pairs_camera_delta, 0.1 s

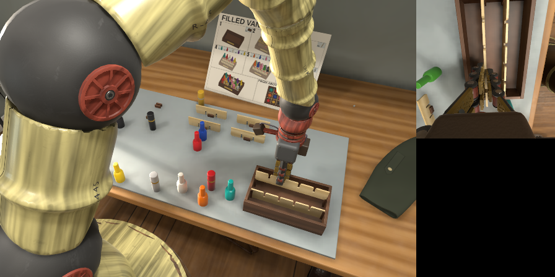R 204 111 906, 2 69 72, -36 68 -64, 3. Base. Camera 820, -1 -69 -72

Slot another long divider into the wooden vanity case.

position x=+0 y=+11 z=+11 rotation rx=+0.0 ry=+0.0 rz=+0.0 grip=-3 | base forward=+0 left=+0 turn_left=+0.0
